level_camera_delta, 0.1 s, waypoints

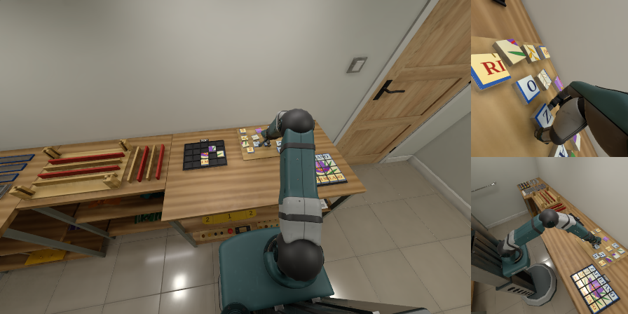R 209 768 745, 28 95 9, -29 0 96, 25, tips 15 18 124, 16 73 125, 6 43 72. Base. Head -8 51. Camera 796, 0 78 63, 100 0 0

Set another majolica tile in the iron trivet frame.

R502500501497541532485t501511498i501490498m500500497 B500500501 E499496
